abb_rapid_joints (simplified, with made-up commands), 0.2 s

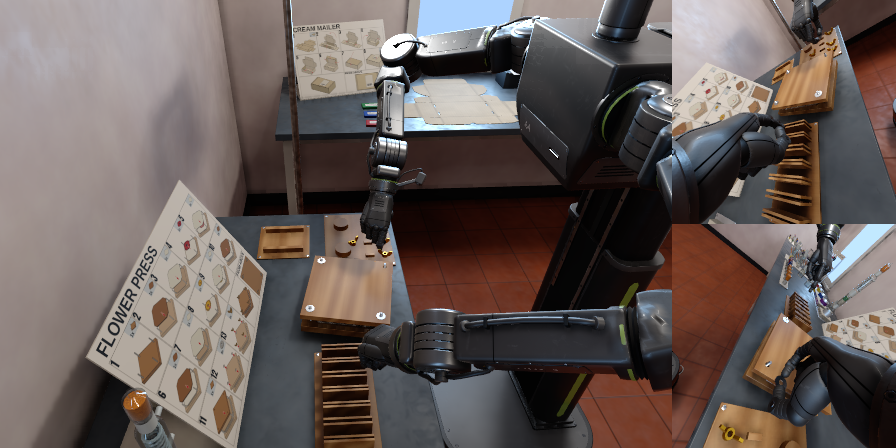R joints 76 40 -111 113 53 -32 20, 407 -35 89, 0 -1 -100, 35 93 -1, 6, tips 15 25 90, 15 51 92, 6 37 55, -8 35 49, -18 34 44. L joints 90 74 -121 103 115 -30 -50, 454 310 123, 0 0 -100, -54 84 0, 0, tips 28 -66 79, 24 -93 101, 4 -33 54, -8 -32 50, -18 -31 46. Torso joints 763. Base. Camera 563 720 736, -6 -79 -61, -100 7 0
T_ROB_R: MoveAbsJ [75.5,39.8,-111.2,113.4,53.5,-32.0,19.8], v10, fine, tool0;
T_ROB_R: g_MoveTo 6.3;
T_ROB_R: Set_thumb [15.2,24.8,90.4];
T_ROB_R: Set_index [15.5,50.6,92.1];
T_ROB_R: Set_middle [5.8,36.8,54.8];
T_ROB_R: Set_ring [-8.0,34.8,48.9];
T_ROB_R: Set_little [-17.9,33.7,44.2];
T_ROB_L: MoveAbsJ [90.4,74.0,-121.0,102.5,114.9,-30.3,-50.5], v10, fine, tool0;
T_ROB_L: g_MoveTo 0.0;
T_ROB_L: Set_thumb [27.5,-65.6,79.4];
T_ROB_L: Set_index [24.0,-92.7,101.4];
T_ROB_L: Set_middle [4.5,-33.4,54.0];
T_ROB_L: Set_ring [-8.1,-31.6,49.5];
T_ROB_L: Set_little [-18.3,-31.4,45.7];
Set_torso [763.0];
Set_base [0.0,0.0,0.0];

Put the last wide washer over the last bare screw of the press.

T_ROB_R: MoveAbsJ [70.7,34.1,-108.0,110.4,46.9,-35.1,26.0], v150, fine, tool0;
T_ROB_R: g_MoveTo 0.0;
T_ROB_R: Set_thumb [15.2,27.6,89.1];
T_ROB_R: Set_index [16.1,46.5,90.3];
T_ROB_R: Set_middle [5.8,36.8,54.7];
T_ROB_R: Set_ring [-8.1,34.9,48.8];
T_ROB_R: Set_little [-17.6,33.7,44.1];
T_ROB_L: MoveAbsJ [90.4,74.1,-120.9,102.5,114.9,-30.2,-50.5], v10, fine, tool0;
T_ROB_L: Set_thumb [27.6,-66.2,79.0];
T_ROB_L: Set_index [23.9,-92.5,101.5];
T_ROB_L: Set_middle [4.5,-33.4,53.9];
T_ROB_L: Set_ring [-8.0,-31.2,49.6];
T_ROB_L: Set_little [-18.2,-31.4,46.5];
Set_base [0.0,-0.1,0.0];
